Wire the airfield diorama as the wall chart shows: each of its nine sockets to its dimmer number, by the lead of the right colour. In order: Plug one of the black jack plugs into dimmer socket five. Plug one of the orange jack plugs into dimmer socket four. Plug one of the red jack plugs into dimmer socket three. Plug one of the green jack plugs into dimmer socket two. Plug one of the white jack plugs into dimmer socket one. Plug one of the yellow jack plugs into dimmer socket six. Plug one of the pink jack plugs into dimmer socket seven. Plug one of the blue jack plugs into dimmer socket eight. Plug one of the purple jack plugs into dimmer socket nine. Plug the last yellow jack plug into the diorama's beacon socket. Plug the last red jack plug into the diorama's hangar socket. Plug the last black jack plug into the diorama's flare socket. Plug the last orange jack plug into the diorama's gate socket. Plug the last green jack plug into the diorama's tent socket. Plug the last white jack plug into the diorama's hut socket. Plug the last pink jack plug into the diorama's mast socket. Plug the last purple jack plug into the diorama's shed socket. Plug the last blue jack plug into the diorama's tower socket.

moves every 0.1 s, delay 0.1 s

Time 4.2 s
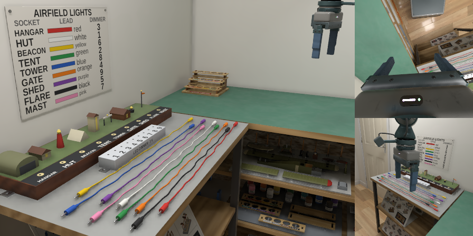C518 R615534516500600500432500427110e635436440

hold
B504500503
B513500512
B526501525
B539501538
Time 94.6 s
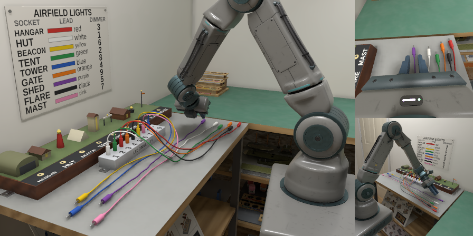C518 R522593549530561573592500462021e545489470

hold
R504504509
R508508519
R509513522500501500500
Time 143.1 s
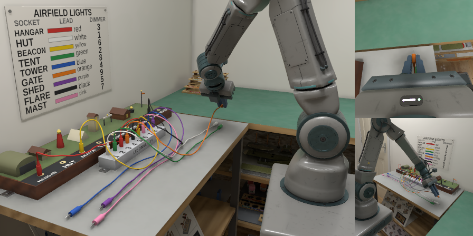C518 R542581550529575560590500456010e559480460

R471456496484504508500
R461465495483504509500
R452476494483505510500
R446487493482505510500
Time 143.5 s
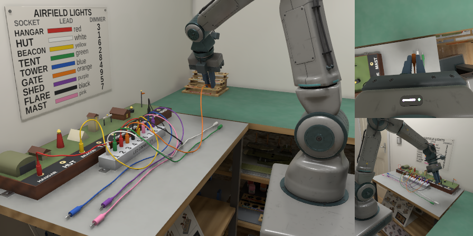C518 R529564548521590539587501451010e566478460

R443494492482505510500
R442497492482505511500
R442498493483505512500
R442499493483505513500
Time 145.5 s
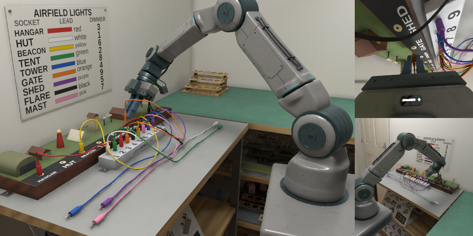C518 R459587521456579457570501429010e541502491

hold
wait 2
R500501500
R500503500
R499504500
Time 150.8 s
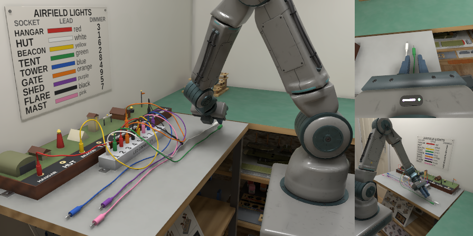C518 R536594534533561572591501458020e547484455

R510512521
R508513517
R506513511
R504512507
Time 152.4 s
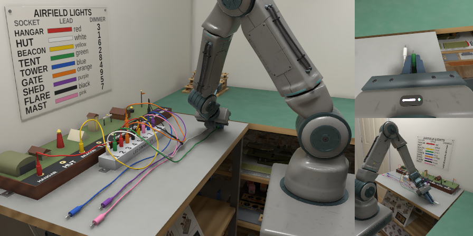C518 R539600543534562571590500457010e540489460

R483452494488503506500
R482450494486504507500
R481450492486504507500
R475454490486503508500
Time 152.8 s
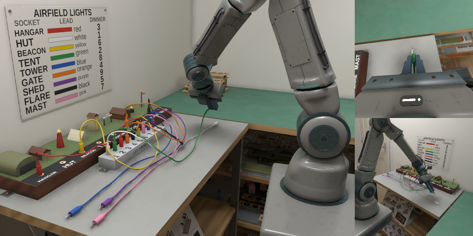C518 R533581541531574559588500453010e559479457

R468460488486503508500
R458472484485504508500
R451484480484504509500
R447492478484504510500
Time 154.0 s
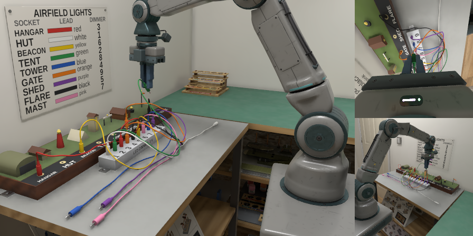C518 R474560516497600495579500439010e546487467

R445501476485505513500
R448502470485505513500
R453505465484505513500
R464512459485505514500
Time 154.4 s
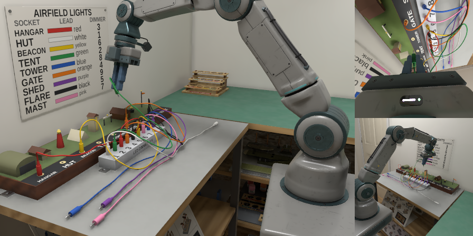C518 R451559505478594475576500435010e538494473

R475521458486505513500
R486534469489504511500e501500500
R494546484492503508500
R500549494
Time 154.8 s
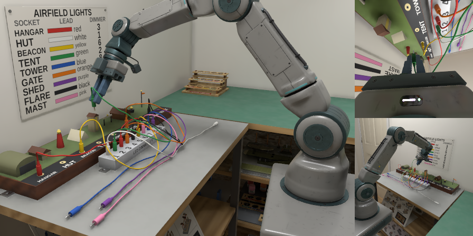C518 R439567489460582459572500431010e537495474

R505542498
R508530496
R510520495
R508509497500501500500
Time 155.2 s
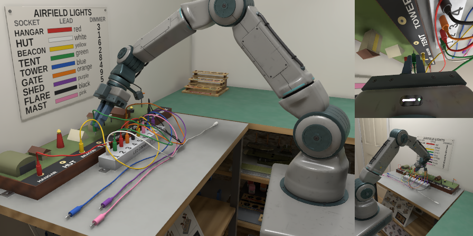C518 R440584487457579456571500430010e535498477

hold
hold
hold
hold
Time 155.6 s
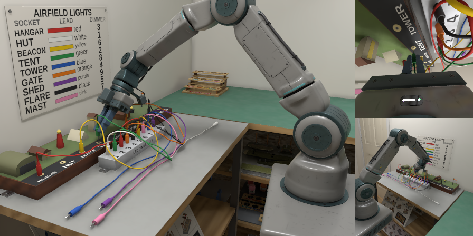C518 R442587486456579457571500429010e536497477

hold
hold
hold
hold
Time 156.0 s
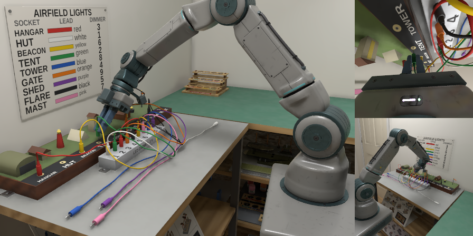C518 R442587486456579457571500429010e536497477

R501502500
R501504500
R500505500
R500506500
R500506500
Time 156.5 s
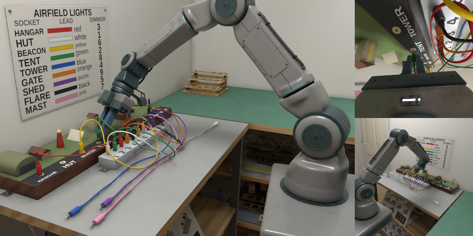C518 R442588486456579457571500429010e536498477

R500506501
R501507500
R501508500
R500508500
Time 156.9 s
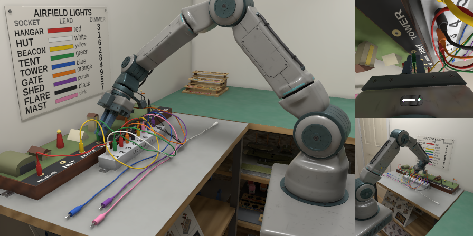C518 R442590486456578456571501429010e535498478

R501508500
R501510500
R501512500
R500514500
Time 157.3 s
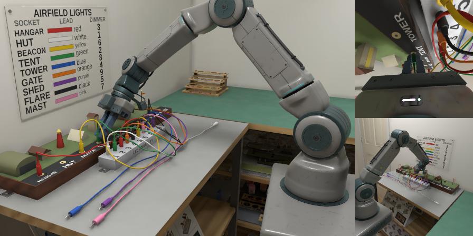C518 R442591486455578456571501429010e535499479

R500500500500500500500
R500501500500500499500
hold
hold
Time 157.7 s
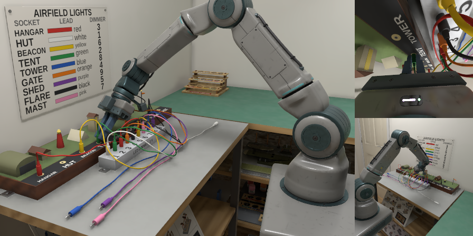C518 R442592486455578456571501429010e535499479

hold
hold
R500501501500500499510
R501501501501500499500
hold
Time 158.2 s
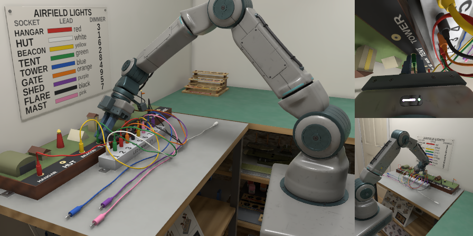C518 R442592486456578456571500429021e535499479

R503490502
R507477507
R514465512503499497500
R521459516507498492500
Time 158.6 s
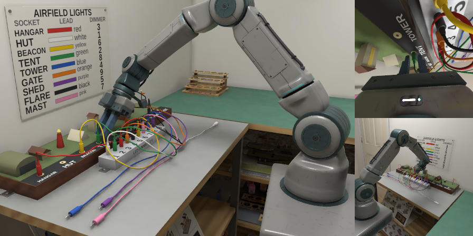C518 R444588488456579457571500429020e537497478

R528461520512496488500
R535467523514496486500
R541475526516496485500
R545481528516495485500
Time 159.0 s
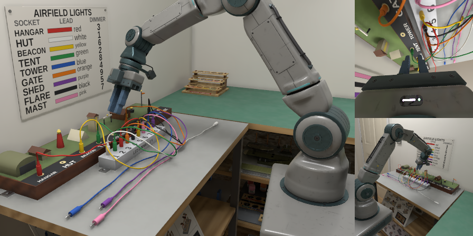C518 R455572496470590468573500432020e543490471

R548487529517495485500
R550492530518495485500
R551496531518495485500
R551499531518495485500
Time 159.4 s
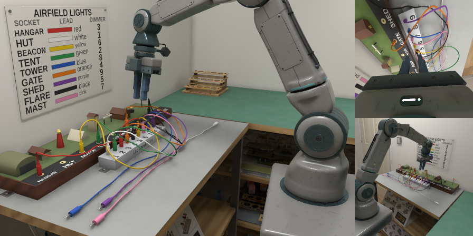C518 R474566508491599490578501437020e549485465

R551501531518496486500
R551501530519495486500
R551503530519495486500
R550505530519495486500
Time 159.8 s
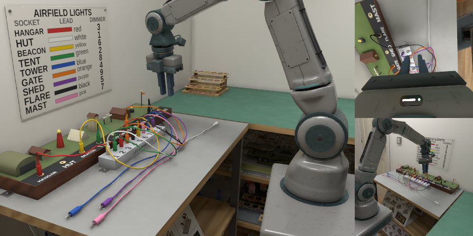C518 R496566521510598516582501442020e556481461

R547512528519496487500
R544520527520496488500
R539529523520495488500
R534535520519495488500
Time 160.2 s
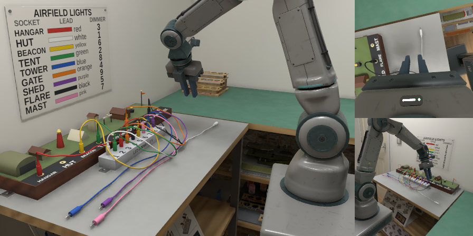C518 R515571533526587542585501447020e560479458

R529538516518496489500
R525538514516496491500e465514499
R520534511513496493500
R517528508509497495500
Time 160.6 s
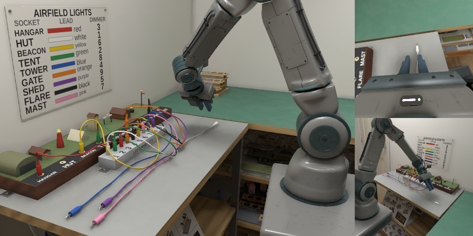C518 R528585540534569564588500452020e550483458

R512519506506499497500
hold
R501502500
hold
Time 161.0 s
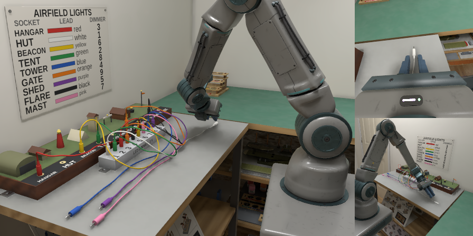C518 R533594543536560571589500455020e541488458

hold
R501501501
R505504509499501500500
R508508517499503500500
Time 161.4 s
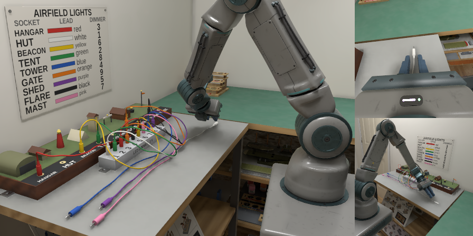C518 R533594543536561571589500455020e541488458

R509511519499504500500
R508513516
R506513511500501500500
R503512507
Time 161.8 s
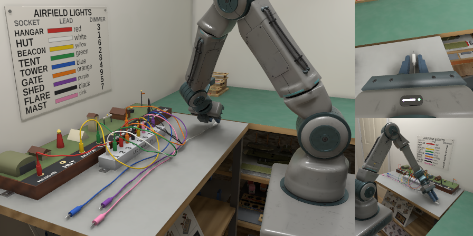C518 R537599550539561569587500451020e537491463

R501509503
R500506501
hold
hold
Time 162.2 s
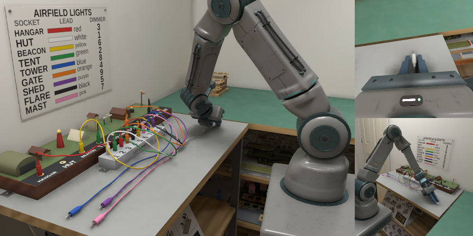C518 R537602552539561569587500451020e534494465

R500501500499500500480
hold
hold
hold
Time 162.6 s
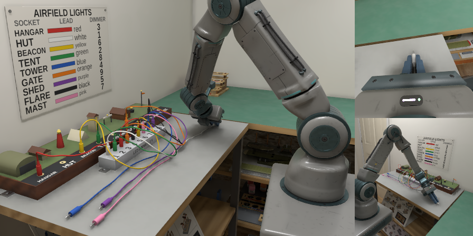C518 R537602552539561569587500450010e534494465

R500499499
R496486496499500501500
R490470493497501502500
R487457490494502504500
R486453490491502505500
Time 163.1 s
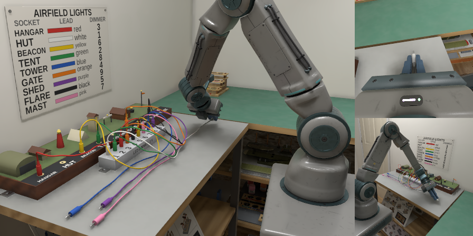C518 R534594550539564566586500450010e539490463

R485451489489502506500
R483451488488502507500
R478454485488502507500
R472460481489502507500
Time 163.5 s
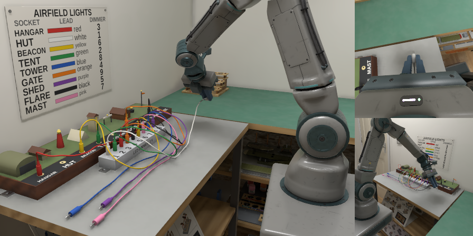C518 R528573545534577554585500447010e557481460

R464472474489503507500
R459484469488503508500
R455493466487503508500
R454497466487502508500
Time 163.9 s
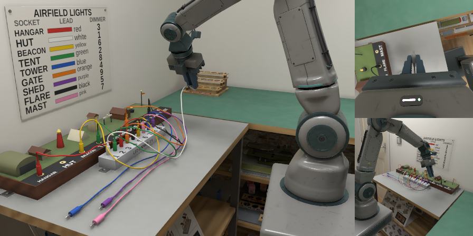C518 R513563533526588539583500444010e561479458

R453498466488502509500
R454498465488503509500
R454498465488503509500
R453499465487503509500
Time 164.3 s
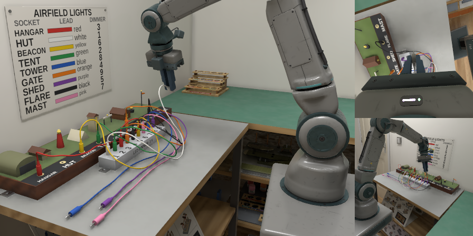C518 R493561518516596522581500441010e555481459

R453498465487503509500
R453498465488503510500
R453499465488503510500
R453499465488503510500
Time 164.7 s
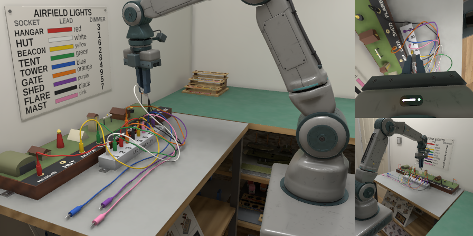C518 R473560503503600504579500438010e548484460

R453499465488502510500
R454499465488503511500
R454499466488503511500
R453500465488503511500
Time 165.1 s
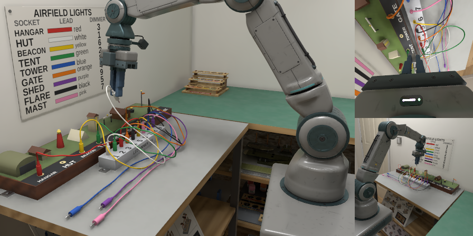C518 R454560489489599487576500436010e541488462

R453500465488503511500
R455500463488503511500
R458502461489503511500
R463505457489503511500e489508494
